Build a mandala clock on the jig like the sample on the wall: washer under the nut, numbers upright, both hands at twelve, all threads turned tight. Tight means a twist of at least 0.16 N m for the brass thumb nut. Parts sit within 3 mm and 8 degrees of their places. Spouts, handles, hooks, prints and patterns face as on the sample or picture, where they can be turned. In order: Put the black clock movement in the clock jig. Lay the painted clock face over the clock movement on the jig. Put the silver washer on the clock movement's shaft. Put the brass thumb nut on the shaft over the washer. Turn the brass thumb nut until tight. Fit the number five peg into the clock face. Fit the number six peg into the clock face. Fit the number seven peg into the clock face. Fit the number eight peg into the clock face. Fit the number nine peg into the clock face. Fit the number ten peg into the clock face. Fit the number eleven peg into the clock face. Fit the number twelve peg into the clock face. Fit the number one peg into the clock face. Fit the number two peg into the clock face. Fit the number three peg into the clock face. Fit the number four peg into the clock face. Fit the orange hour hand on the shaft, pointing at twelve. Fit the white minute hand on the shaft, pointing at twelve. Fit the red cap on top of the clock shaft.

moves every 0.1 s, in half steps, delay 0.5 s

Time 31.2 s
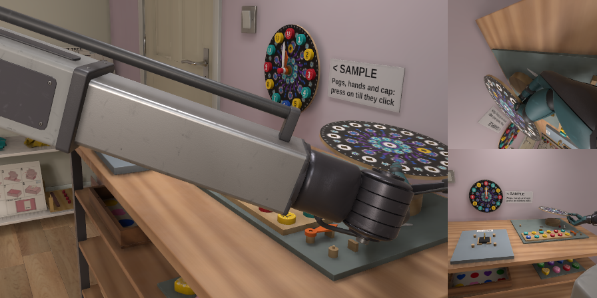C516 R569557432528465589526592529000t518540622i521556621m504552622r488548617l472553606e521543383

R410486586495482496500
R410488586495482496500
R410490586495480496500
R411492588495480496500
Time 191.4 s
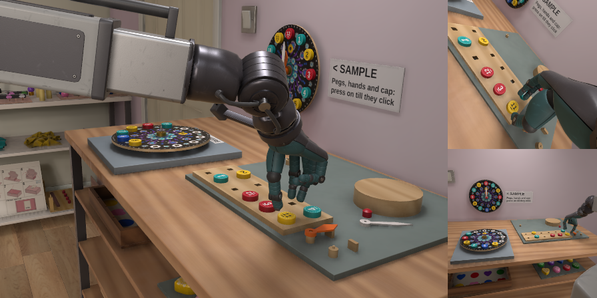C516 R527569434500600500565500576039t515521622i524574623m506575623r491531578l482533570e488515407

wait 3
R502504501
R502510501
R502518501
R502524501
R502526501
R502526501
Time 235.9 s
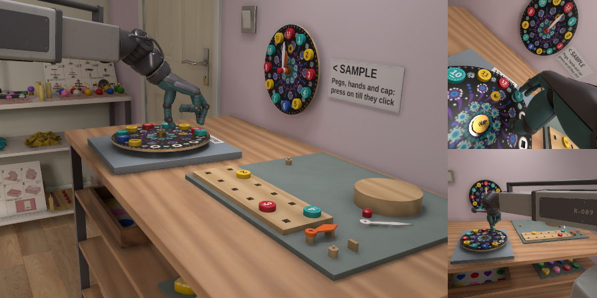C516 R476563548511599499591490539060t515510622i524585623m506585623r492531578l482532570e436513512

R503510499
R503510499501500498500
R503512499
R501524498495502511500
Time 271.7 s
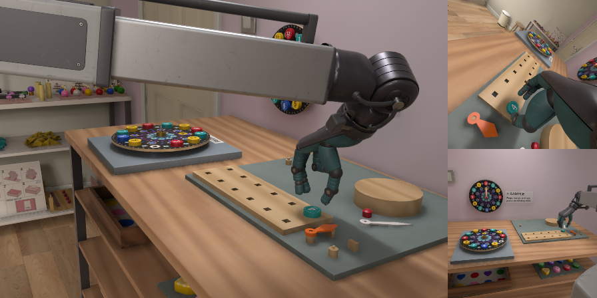C516 R539568441500600500444500583039t515521622i523574623m506574623r491532578l482532570e533516416

R499502502
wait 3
R502504501
R502510501
R502518501
R502526501
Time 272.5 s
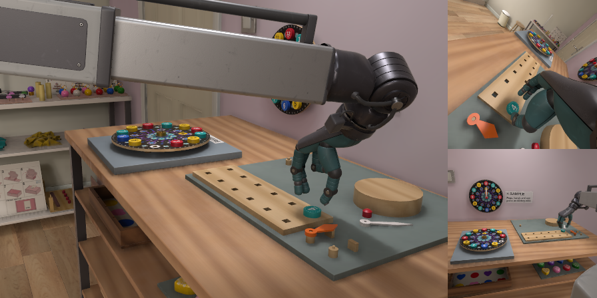C516 R539569441500600500444500583039t515521622i523574623m506574623r491532578l482532570e533516417

R502528501
R502524501
R501516503
R501510503
R500504500
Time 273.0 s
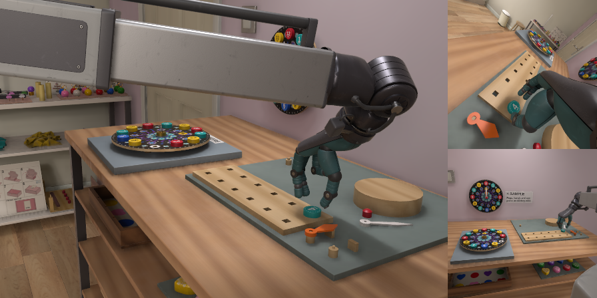C516 R539571441500600500444500583039t515521622i523574623m506574623r491532578l482532570e533518417

Rt500501500m500499500
Rt500505500i500496500m500495500
Rt500508500i500493500m500492500
Ri500490500m500489500
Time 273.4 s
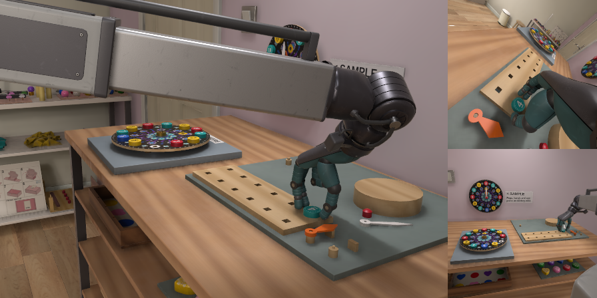C516 R540576441500600500444500583039t515521622i523574623m506574623r491532578l482532570e534522417

Rt500503499i500498500m500501500r500499499
Rt501507498i500502500m500502499r500499497l501500499
Rr500499496l501500497
hold
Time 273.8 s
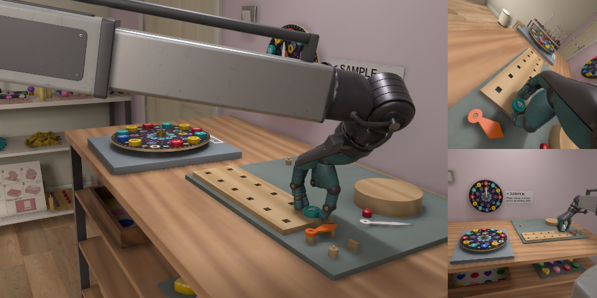C516 R539576441500600500444500583037t515522622i523573623m506574623r491532578l482532570e534523417

Rr500499496l501500497
Rr500499496
hold
Rr500499497l501500499
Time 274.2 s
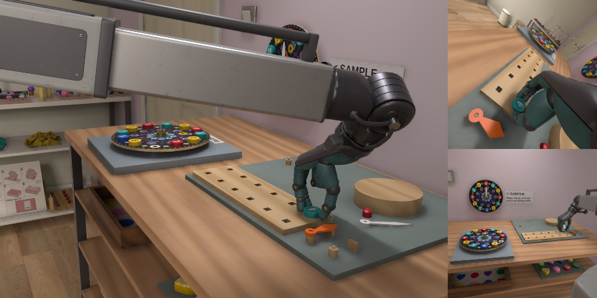C516 R540576441501600500444501583030t515524622i524569623m506569622r491531577l482532569e534523417

hold
R498496504
R500486504
R501476503t500506499i500497500m500497500
R496468505502506501500t500506499m500496500r500500498l501500500
R487466516501518503500t500507498i499495499m500495499r500500497l501500499
R472466531499534502500t501509498i499494499m500494499
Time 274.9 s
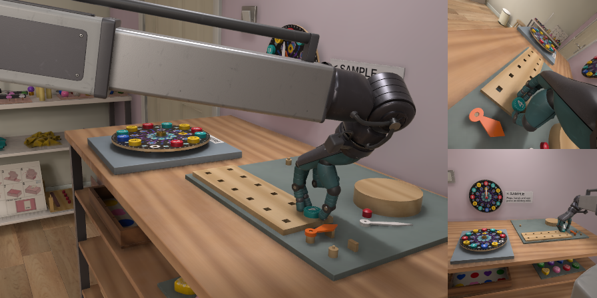C516 R540576441501600500444501583030t515524622i524570623m506569622r491530572l482531564e534523417

R454470552498554499500t501511497i499493498r500500496l501500498
R442476567498570499500t501512497m500494499l501500498
R436480575500576500500t501513496i499492499m500493498r500500496l501500498
R433482576500578500500t501514496i499492499r500500496l501500498
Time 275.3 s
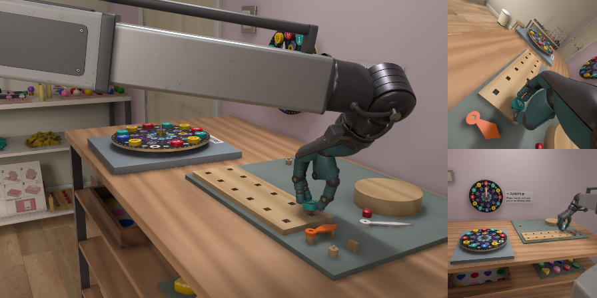C516 R539572442500600500445500584025t516529621i524569623m506569622r491530572l482531564e533519417

R433486576500580500500t501516495i499491499m500492497r500500496
R435488577501580498500t502517494i499490498m500491497r500500496l501500498
R435488577501580498500t502518494i499489498m500490497
R433488578499578497500
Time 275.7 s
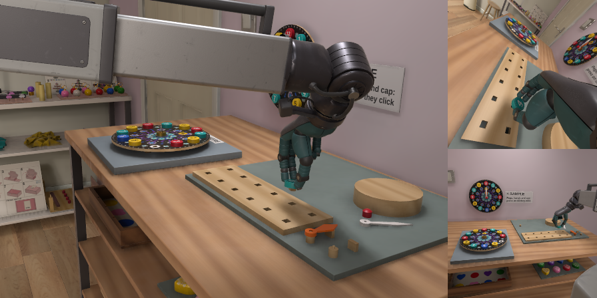C516 R530565451500600499479501598024t516529621i523568622m506567622r492530569l483531562e516513421

R433490578498578499500
R432494580500580500500
R431496582501580498500t502517494i498488497m499492497r500500498l501500499
R429496581501582498500i500496499m499485494
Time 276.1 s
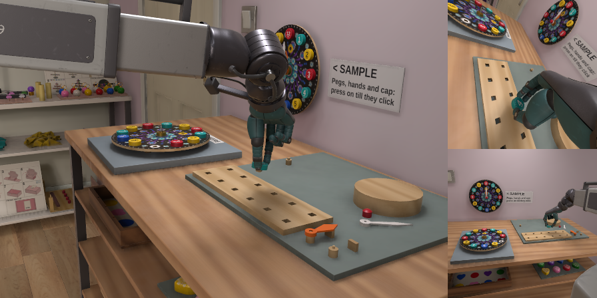C516 R516562467499600499536501593023t516530621i524568623m506567623r492529566l483531559e487510432

R428498578501582498500
R426500578500584500500t500512496i500499500
R425504575498584499500
R429504572498582499500
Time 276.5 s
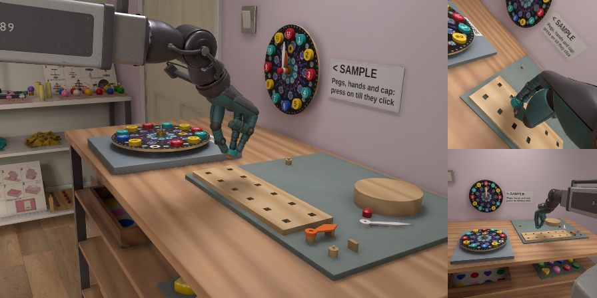C516 R502560484499600499581501559013t517536620i523561622m507567623r492529565l483531558e462508451

R429506570500580500500t499513495i500498499m500484493
R429508570499580502500
R432512569499578502500
R440516561499570502500
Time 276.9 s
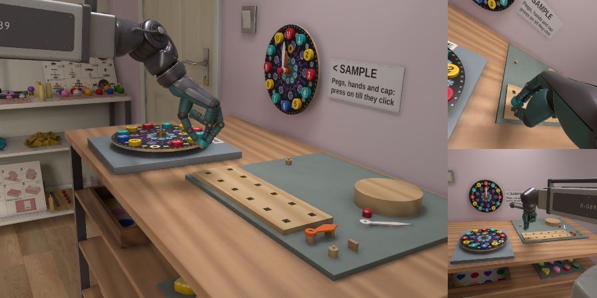C516 R484560503500600501600500495012t517536620i523559622m506567623r493529564l483531557e439508484

R455522546498556504500
R472522530500538504500t498513495i500499501m499483493
R488516514500518504500
R498510504t498511496i500500501
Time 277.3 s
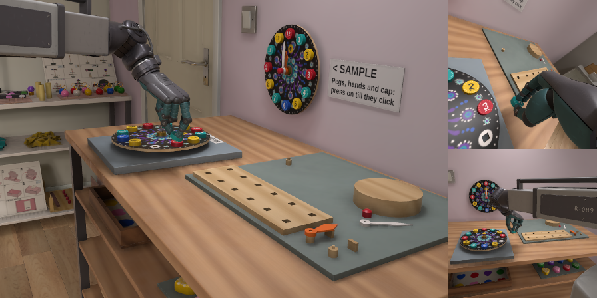C516 R470561516501600501585499447012t517536620i523559621m507567623r493529564l483531557e432509505

Rt498507498i500503500m499488495
R503502497t498504499i501505501m499489496
Rt498503499m499491497
Rt501503499i500501500m500494498l500500501
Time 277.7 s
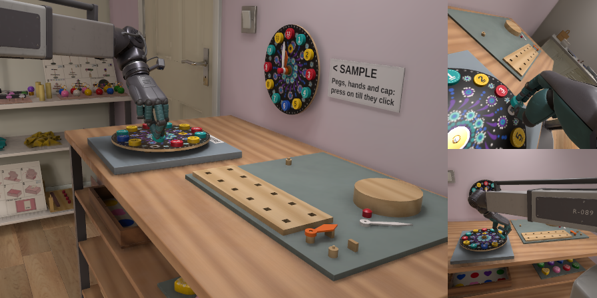C516 R459564527502600501557500418012t517536620i523559621m507567623r493529564l483531557e430513524

Rt501503499i499500500m500496499r499500500l501500503
Rt501503499r499500502l501500504
Rt500504499r499500503l501500505
Ri500499500m500495499
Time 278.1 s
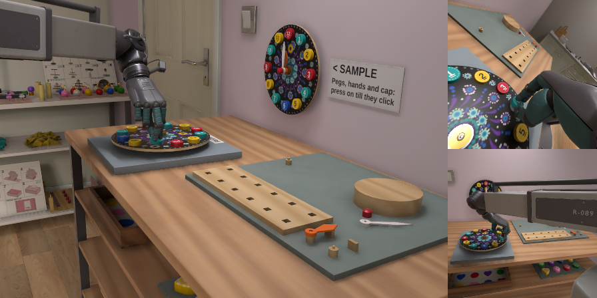C516 R459566527501600501555500416013t515535621i523560622m506567623r493529564l483531557e431513525

Rt500505499i500498500l501500502
hold
Rm500494498
Rt499503499l501500502
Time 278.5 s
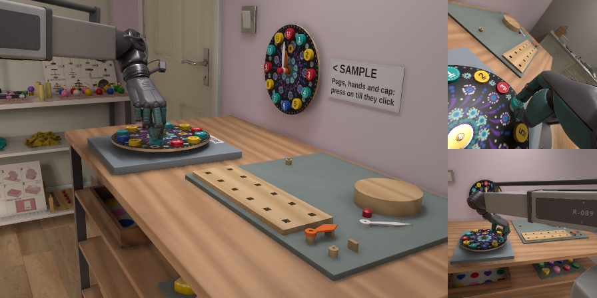C516 R459566527500600501555500416015t516534621i523562623m506566624r492529565l483531558e431513525

Rr500500501
R503500499l501501503
Rm500495498
hold
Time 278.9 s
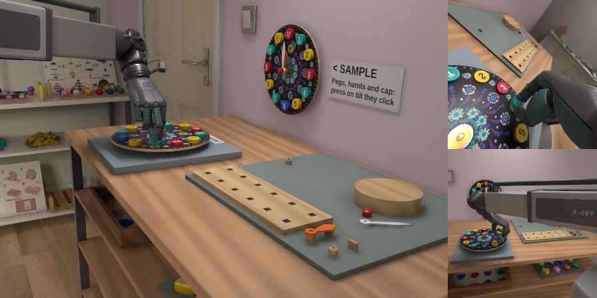C516 R459566527500600501555500416014t516534621i523561623m506566624r492529568l483531561e431513525

Rt500503499i500501500
Rr499500500l500500502
R503500499499502497500t500504499
R500500500495504496500t500505499
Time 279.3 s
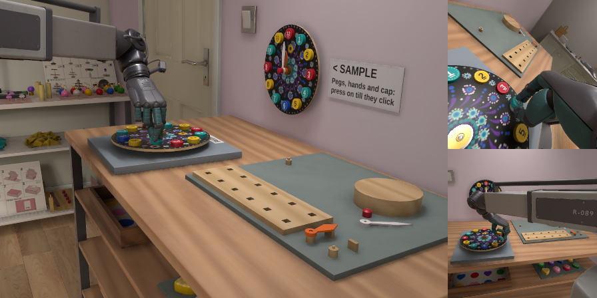C516 R459566527500600501555500416015t515534621i523561622m507566624r492529570l483531562e431513525

R499500502490506492500r500500499
R497502503486510488500
R496504505482512486500t500504499
R496502505482512486500t500503499
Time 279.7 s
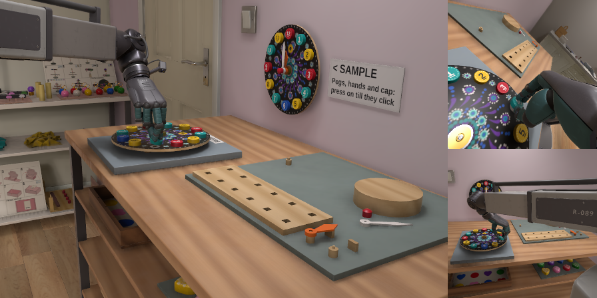C516 R459566527501600501555500416015t515533622i523561623m507566624r492529571l482531563e431514525

R497502503486510488500
R499502502490506492500m499496499r500501500
R500502500495502496500t500503499l501501502
Rr500500501
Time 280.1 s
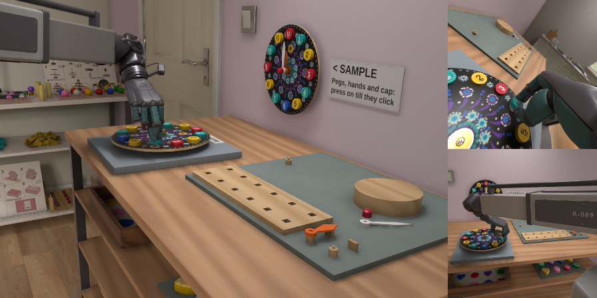C516 R458566528509599491548488413015t515534622i523561623m507566624r492530571l482531564e428517531

Rt500498500i501501500r500501503l500501502
Rt500497501l500500502
Rr500501503l500501502
Rr500501503l500501502
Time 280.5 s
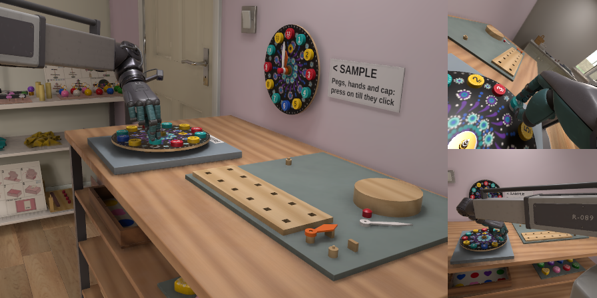C516 R458567528515597483543478412015t515534622i523561623m506566624r492530572l482531564e427521535

Rl500501502
Rr500500502l500500504
hold
hold
R502494501
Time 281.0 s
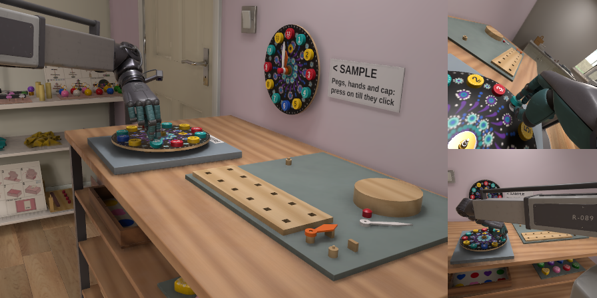C516 R457567528515597483543478412014t515533622i524562623m506562623r492531576l482532567e427521536

R503486499
R503480497502494501500
R504478495504482502500t500499500i500502500m500502500
R503482493509464504500t500495500i500505500m500505500
R506490490513446505500t500492500i500508500m500508500
R508496486517434507500t500489500i500511500m500510500
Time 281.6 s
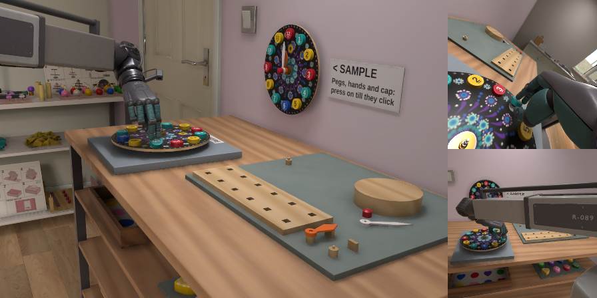C516 R457566528515597483543478412015t515533622i524562623m506562623r492532578l482532570e427521536

R509498484518426508500
R509500484520424509500
R511500485520424509500i500501499
R511500485520426509500
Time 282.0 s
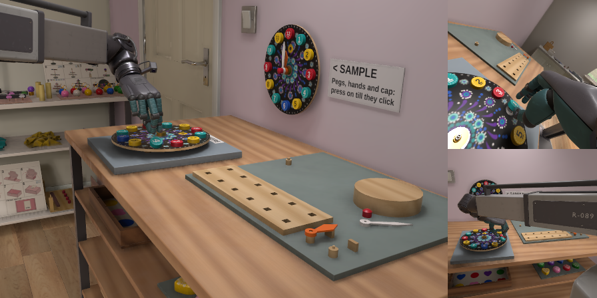C516 R458562527516598490559483421020t515530622i524565623m506565623r492532578l482532570e424516530

R510500487521426507500
R512502488520428509500
R511502489518432508500
R510498491516448504500
